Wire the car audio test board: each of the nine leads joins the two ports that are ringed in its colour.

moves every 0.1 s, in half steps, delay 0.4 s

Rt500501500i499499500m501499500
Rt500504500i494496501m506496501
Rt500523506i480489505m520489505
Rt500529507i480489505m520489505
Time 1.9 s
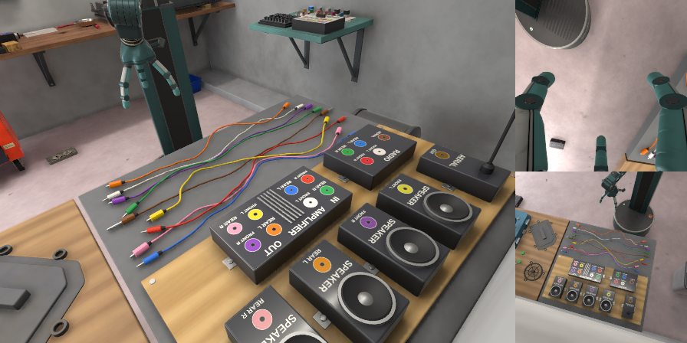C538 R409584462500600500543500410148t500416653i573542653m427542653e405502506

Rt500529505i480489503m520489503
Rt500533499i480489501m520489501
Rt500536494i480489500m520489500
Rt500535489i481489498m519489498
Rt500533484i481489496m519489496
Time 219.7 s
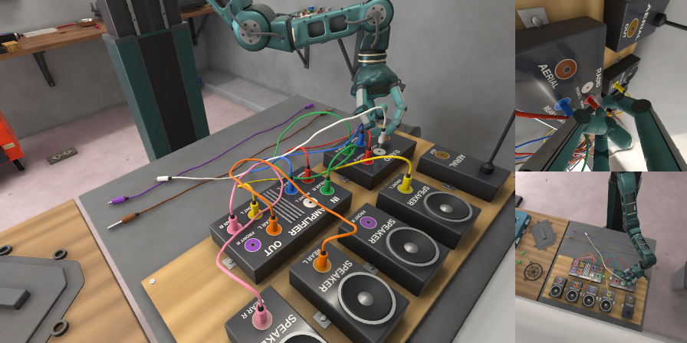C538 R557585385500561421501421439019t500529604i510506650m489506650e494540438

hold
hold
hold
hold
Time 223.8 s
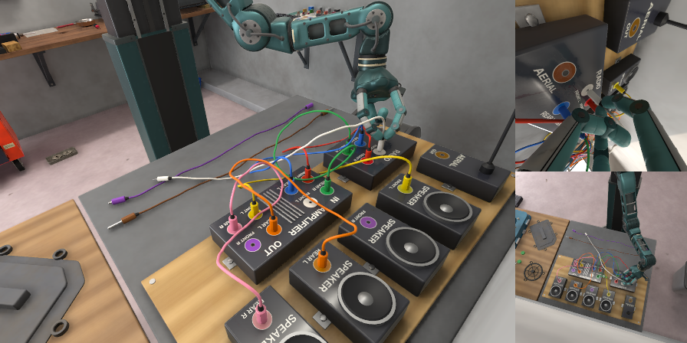C538 R557586383501560420501420440016t500529606i509505650m492505649e494540438

hold
R500508500
R500516500
R498524501
R496532501
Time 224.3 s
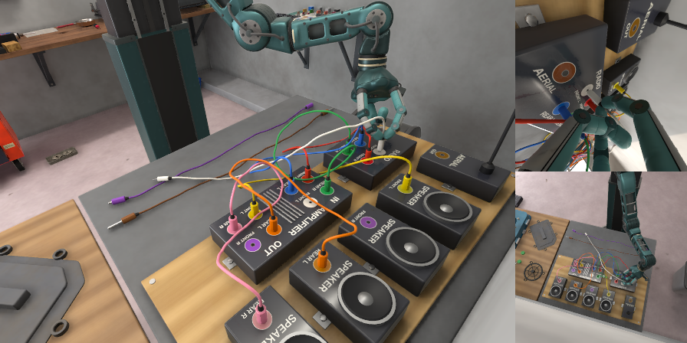C538 R557586383501560420501420440015t500529604i508505649m492505649e494540438

R494538499
R494542499
Rt500500502
Rt500500499
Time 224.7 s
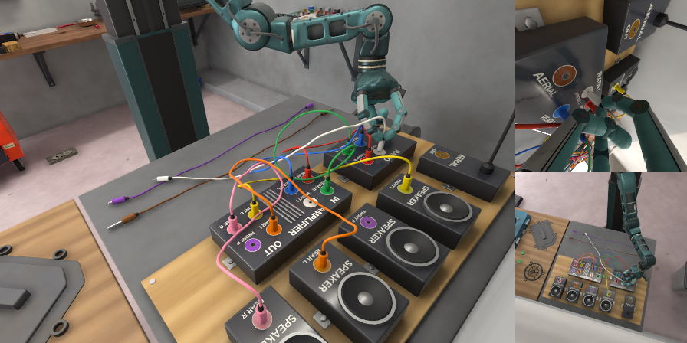C538 R557587383501559419500419441016t500529604i509505649m492505648e494540438

hold
hold
Ri508504499m492504499
R497530502t500500501
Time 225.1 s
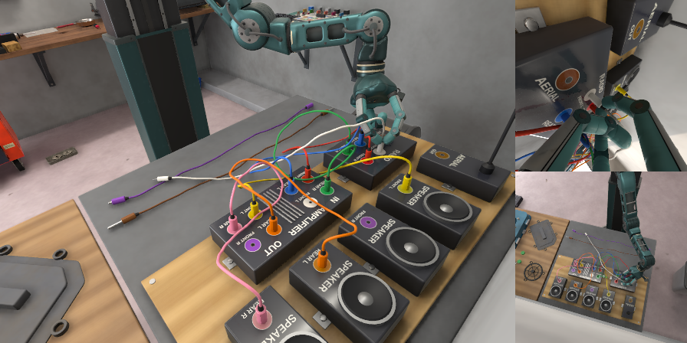C538 R557589383501559419499419441016t500529604i509505649m491505648e494540438

Rt500500502i508505499m492505499
Rt500500502i508505498m493504499
Rt500500502i502501502m499500503
Ri496498502m505497502
Ri492495502m507496502
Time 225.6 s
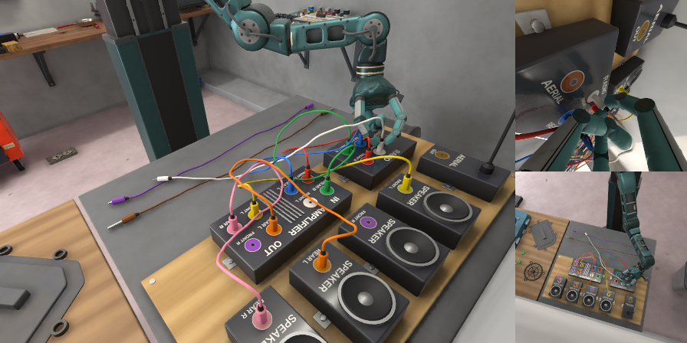C538 R557592383501560420501420440026t500529604i515509648m486508647e494540438

Ri495497502m504498502
Ri498499502m501500503
Ri499500503
hold
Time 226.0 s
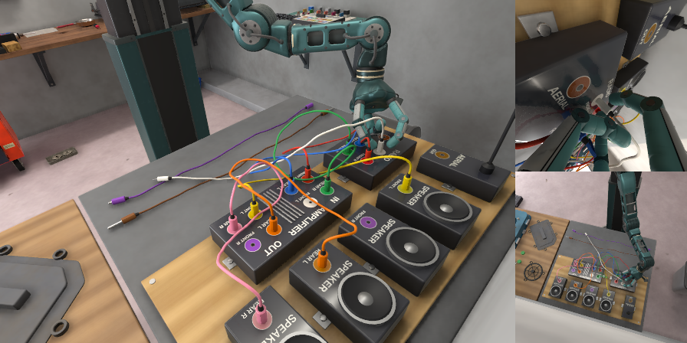C538 R557592383501560420501420440028t500529606i517510650m485509649e494540438

Ri500500501
R499500503i500500499
R500490514i500500499
R503474534502500499500
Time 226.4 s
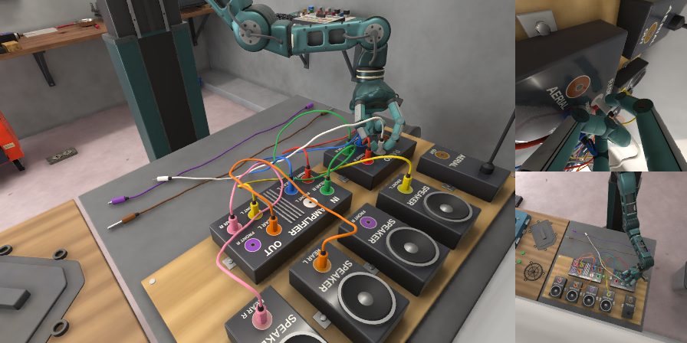C538 R557592383500560420501420440025t500529606i514508653m485508652e494540438

R515440559512500500500i499499499
R525410575520498501500m501500500
R522404548508484504500
R509422506489468509500
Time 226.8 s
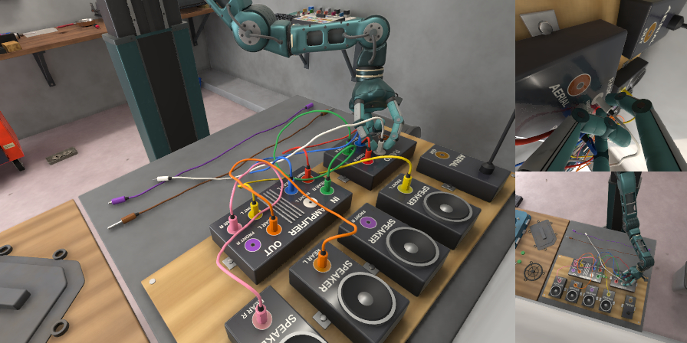C538 R557591385501561421501421439025t500529606i515508653m485508652e493541440

R492448462478460514500
R479470435476456518500
R464484423475456524500
R451488422474458526500
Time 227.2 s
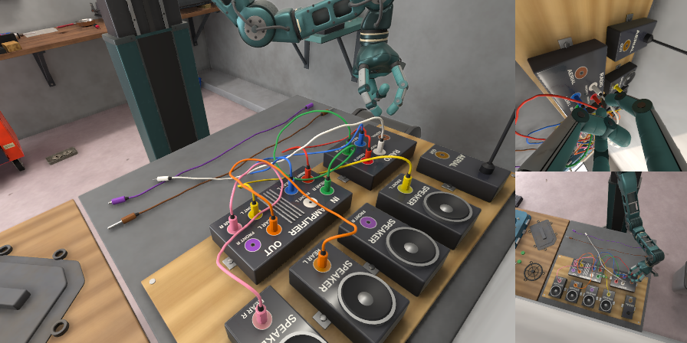C538 R561574397506566425508425435024t500529606i514508652m486508652e496539442

R441490424476460530500
R431490431480464535500
R420490440480466539500
R413490447482468543500
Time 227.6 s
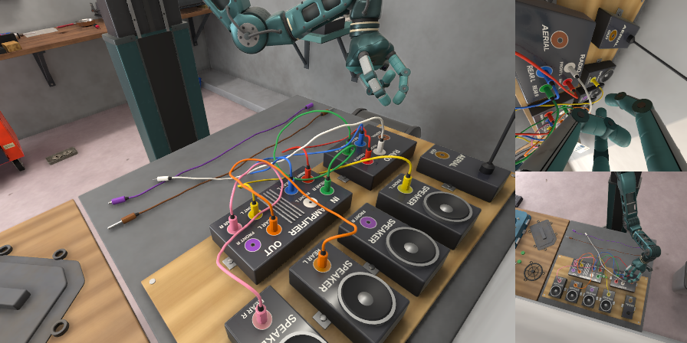C538 R557568385521556420533419452024t500529606i514508652m486508652e491543440

R404492460485470546500
R398492472487474547500
R393492486491476549500
R391492498495478551500
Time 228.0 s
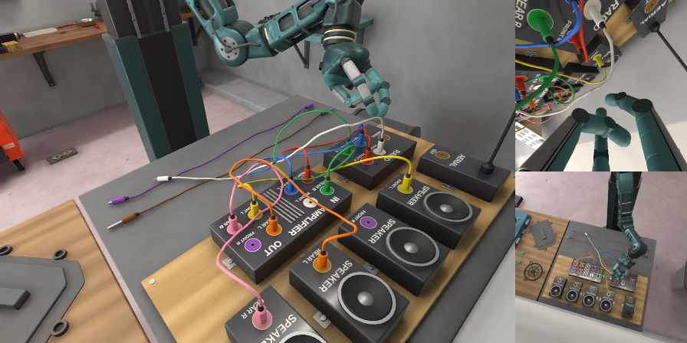C538 R540565369531550419566427481024t500529606i514508652m486508652e477550437

R388494509499480553500
R388496519502480554500
R387500529506484553500
R390504536510486556500
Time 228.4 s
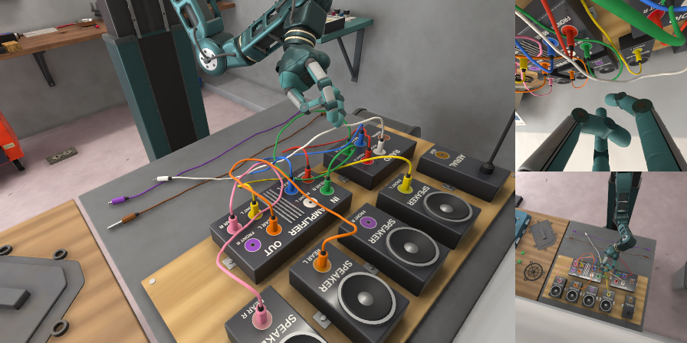C538 R518563364529554421589454501024t500529606i514508652m486508652e465555440

R394510543515488555500
R398518548518490553500
R403526549522492552500
R409534548524496551500
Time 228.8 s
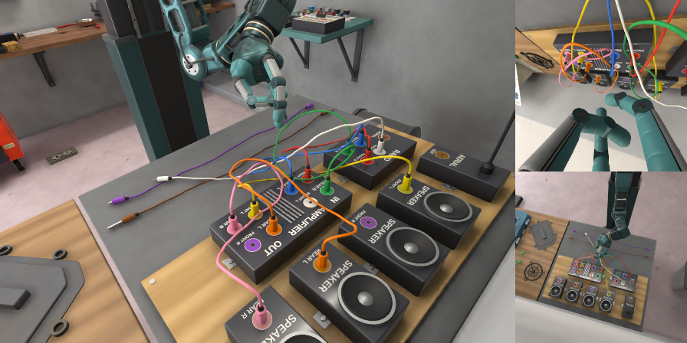C538 R493563368517566426599491514024t500529606i514508652m486508652e454558446

R414542547527498552500
R420550545528498551500
R426558541529500548500
R432566535529502548500
